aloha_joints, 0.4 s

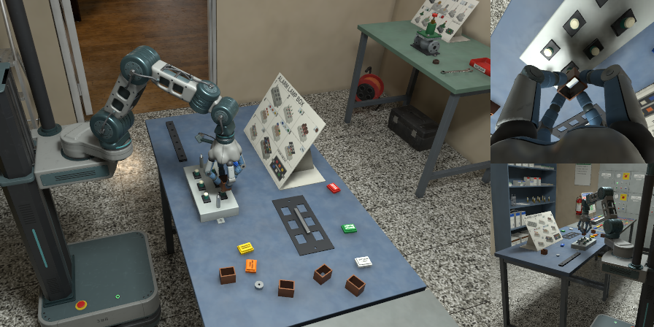R joints 43 -7 23 95 0 61 -38, 513 -348 117, 1 0 -100, 100 5 1, 31, tips 0 -25 156, 29 0 158, 0 25 155, -30 0 158. Torso joints 594. Base. Camera 190 -1453 1045, 27 75 -60, 95 -31 3
[0.749, -0.128, 0.401, 1.664, -0.006, 1.070, -0.667, 0.19, 0.000, -0.025, 0.156, 0.029, 0.000, 0.158, 0.000, 0.025, 0.155, -0.030, 0.000, 0.158, 0.594, 0.000, 0.000, 0.000]

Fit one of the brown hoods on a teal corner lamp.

[0.752, -0.117, 0.394, 1.694, -0.010, 1.057, -0.627, 0.18, 0.000, -0.024, 0.155, 0.022, 0.000, 0.155, 0.000, 0.023, 0.154, -0.022, 0.000, 0.155, 0.594, 0.000, 0.000, 0.000]
